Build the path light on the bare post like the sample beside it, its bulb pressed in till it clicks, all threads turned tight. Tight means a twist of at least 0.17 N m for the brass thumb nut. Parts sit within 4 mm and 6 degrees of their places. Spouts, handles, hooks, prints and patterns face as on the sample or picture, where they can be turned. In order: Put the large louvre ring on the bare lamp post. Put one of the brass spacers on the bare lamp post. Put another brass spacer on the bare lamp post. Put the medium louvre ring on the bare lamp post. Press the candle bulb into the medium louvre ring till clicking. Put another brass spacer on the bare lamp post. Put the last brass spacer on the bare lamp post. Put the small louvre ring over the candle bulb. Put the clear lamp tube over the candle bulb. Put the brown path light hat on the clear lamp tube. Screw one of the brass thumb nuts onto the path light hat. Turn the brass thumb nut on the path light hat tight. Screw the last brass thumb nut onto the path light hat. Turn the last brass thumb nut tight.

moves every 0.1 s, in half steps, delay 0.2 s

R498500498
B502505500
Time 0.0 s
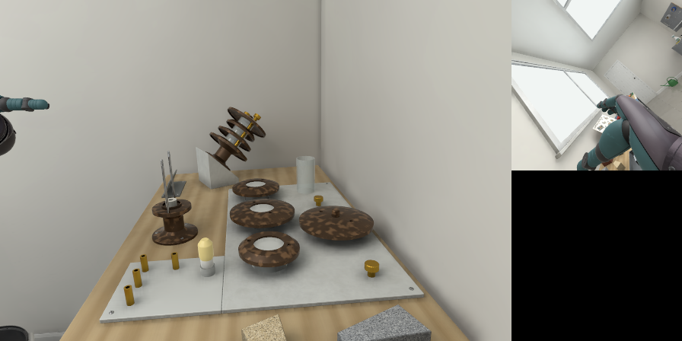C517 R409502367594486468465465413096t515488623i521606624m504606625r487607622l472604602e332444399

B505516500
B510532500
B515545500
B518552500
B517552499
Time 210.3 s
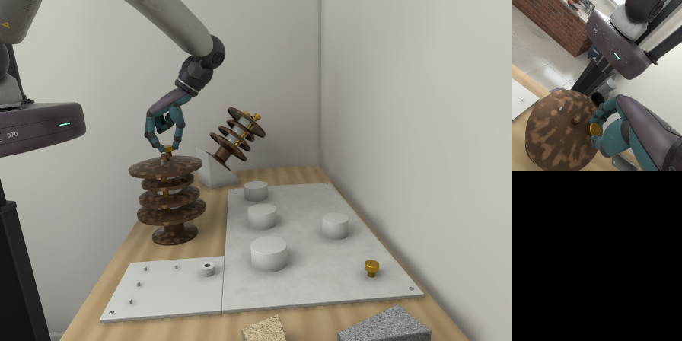C517 R443539446499600500401499489015t507531623i524560625m506562625r490543556l478541551e435444386

Rt500496500i500504500m500504500
Rt503493500i499507500m500507500r500499502l500499502
Rt505495501i499508500m500505500r500498506l500499503
R498498498t506497501i499505500m500502500r500499504l501497504
Rt505500501i500501500r500497504l501499505
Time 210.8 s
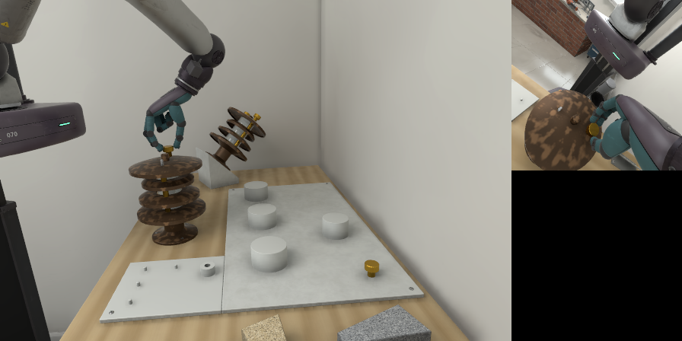C517 R443538446500600500401500489027t508525623i524567625m506569625r490542557l478541552e434443386

Rr500499505
R498494498t502493500i500507500m500508500
R498480498r500501503l500500502
R502466496500498498500r500500502
R513458489497490494500
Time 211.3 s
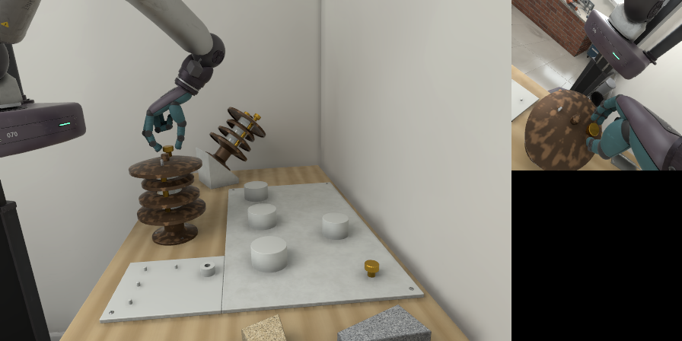C517 R443538446500600500401500489037t515521625i524573625m506573625r490540565l479540558e434443385

R528460479495482490500
R547474469492472485500
R558486462492466481500
R564496457492462479500
R563500453492460479500
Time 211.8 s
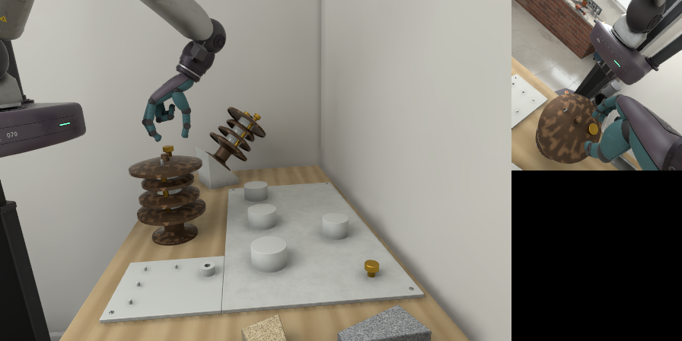C517 R449531442506600498403505478045t515517624i524577625m506578625r490540566l479539559e431438387

R565502453494460479500
R565506453494458481500
R569510452496458484500
R571514450499456488500e505516487
R573520450499456492500
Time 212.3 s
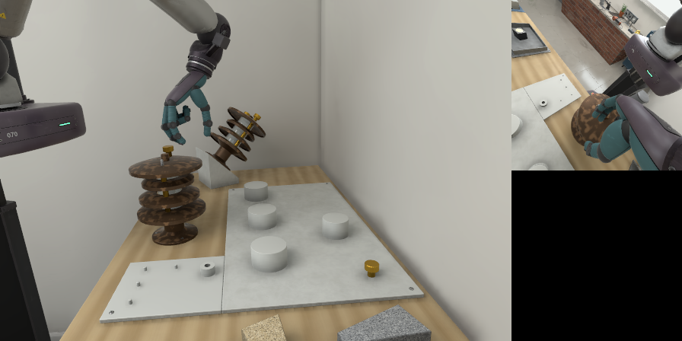C517 R464532433522598497415517450045t515517624i524577625m506578625r490540566l479539559e431437387

R571524448500454496500
R571526450500454498500
R571528450498454500500
R573530450498456500500
R573534450496456502500
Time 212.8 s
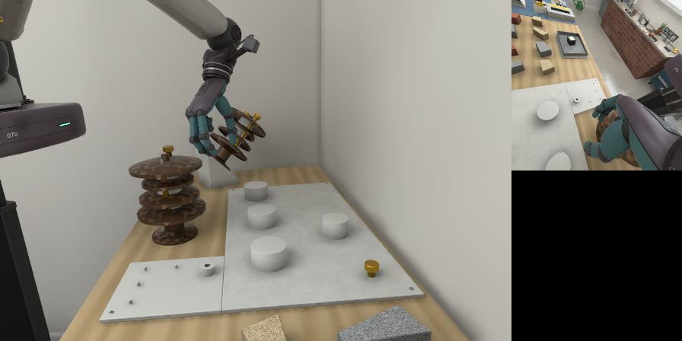C517 R480537423525597505437520425045t515517624i524577625m506578625r490540566l479539559e432442384

R571536452496456504500
R572536454495456507500
R570536454495456507500
R570538454493456507500
R570540454493456507500
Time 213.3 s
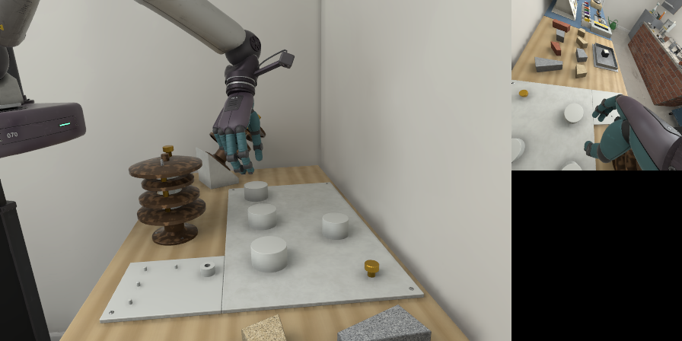C517 R496544413519598510465516408045t515517624i524577625m506578625r490540566l479539559e436449383

R570538456493456507500
R570538456490456505500
R570538456490454505500
R570540456490456503500
R570540456490456503500
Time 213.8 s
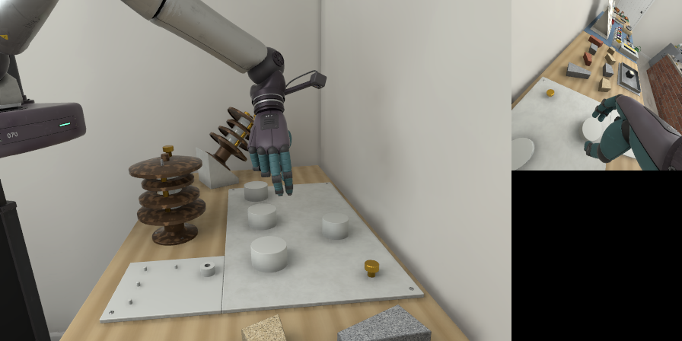C517 R512553403510599509496510401045t515517624i524577625m506578625r490540566l479539559e440458383

R570540456490456503500
R570538456490456503500
R570538456490456501500
R568538457490456501500
R568540459488456499500
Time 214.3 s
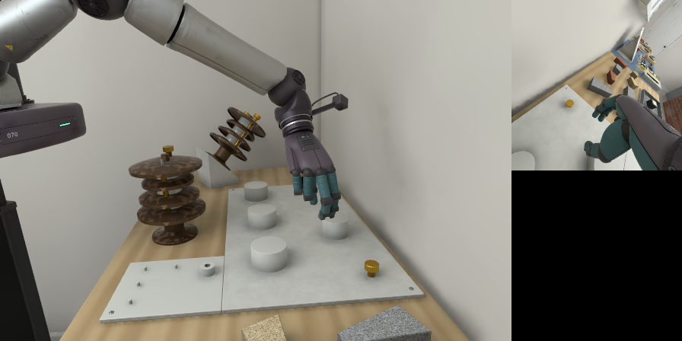C517 R527562393503600505528503404045t515517624i524577625m506578625r490540566l479539559e443468385

R566540459488458499500
R560538463490460499500
R551534468492466499500
R534532478496478496500
R519528488498488496500
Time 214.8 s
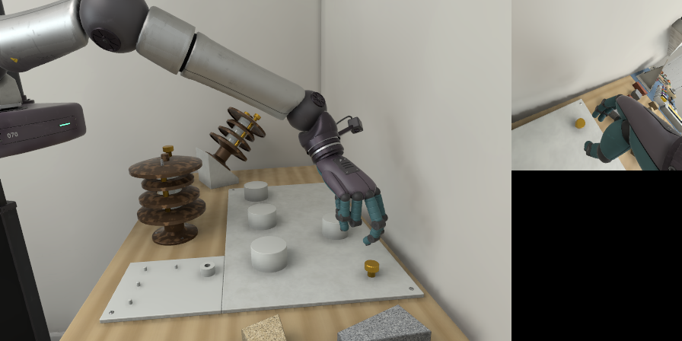C517 R541571384502600497557497418045t515517624i524577625m506578625r490540566l479539559e446480387

R506520495
R500508498
hold
hold
hold
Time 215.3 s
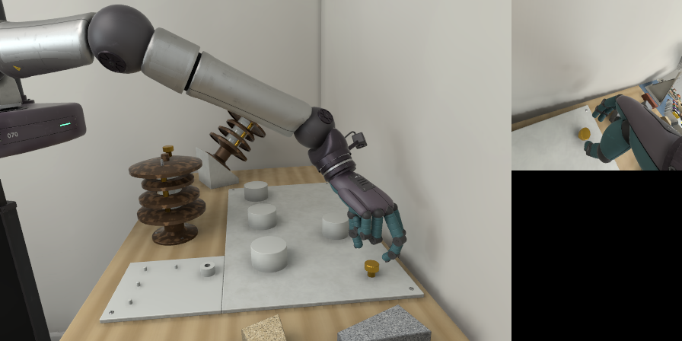C517 R545576382503600496563494423045t515517624i524577625m506578625r490540566l479539559e446485388

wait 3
R498506502500498500500t500506500i500496500m500495500
R498516504
R497530506i500496500m500495500
R496536504t500504500i500496500m500495500
R496536502t500504500i500496500m500495500
R498526500502500500500i500496500m500495500
